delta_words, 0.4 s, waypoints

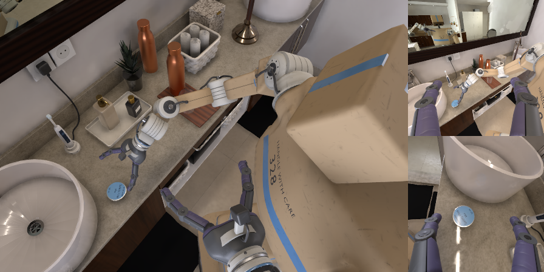R -274 920 393, -62 70 -36, -69 -27 67, 126, tips 0 -74 146, 0 74 147. L 21 472 187, -35 29 89, 93 1 37, 126, tips 0 75 146, 0 -74 147. Camera 1045, 3 86 51, 100 -3 0

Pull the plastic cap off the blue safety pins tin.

R right 22 down 37 near 6 tipnear 11 cw 17 tipright 12t500500500i500500500 L right 0 tipaway 0
